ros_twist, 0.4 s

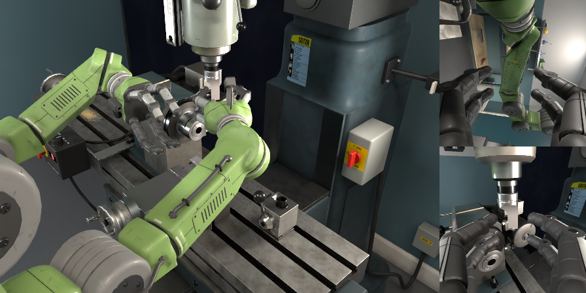R 630 101 258, 53 85 -9, 85 -53 0, 42, tips 18 -29 147, 18 29 147, -18 29 147, -18 -29 147. L 446 35 280, -5 -99 -14, 0 -14 99, 57, tips 18 37 147, 18 -37 147, -18 -37 147, -18 37 147. Camera 80 -535 685, 55 63 -55, 75 -66 -1

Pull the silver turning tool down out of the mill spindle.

right_twist: {linear: {x: 0.062, y: 0.094, z: -0.012}, angular: {x: 0.00, y: 0.00, z: 0.00}}
right_gripper: {position: 0.027}
right_thumb: {thumb_x: 0.000, thumb_y: 0.017, thumb_z: 0.000}
right_index: {index_x: 0.000, index_y: -0.015, index_z: 0.000}
right_middle: {middle_x: 0.000, middle_y: -0.015, middle_z: 0.000}
right_ring: {ring_x: 0.000, ring_y: 0.015, ring_z: 0.000}
left_twist: {linear: {x: 0.001, y: 0.001, z: 0.000}, angular: {x: 0.00, y: 0.00, z: 0.00}}
left_gripper: {position: 0.058}
left_thumb: {thumb_x: 0.000, thumb_y: 0.000, thumb_z: 0.000}
left_index: {index_x: 0.000, index_y: 0.000, index_z: 0.000}
left_middle: {middle_x: 0.000, middle_y: 0.000, middle_z: 0.000}
left_ring: {ring_x: 0.000, ring_y: 0.000, ring_z: 0.000}
